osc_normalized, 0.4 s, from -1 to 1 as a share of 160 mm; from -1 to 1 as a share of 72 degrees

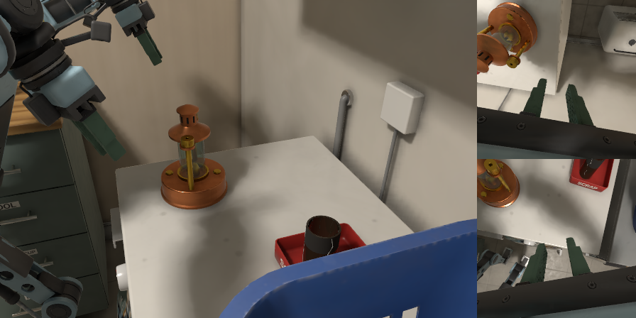R 397 -189 260, 41 7 -91, 62 -75 22, 31. L 413 230 259, 42 -3 -91, -9 99 -7, 31. Base. Camera 553 -681 537, 5 85 -52, 100 -6 -1

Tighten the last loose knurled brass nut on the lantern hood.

done
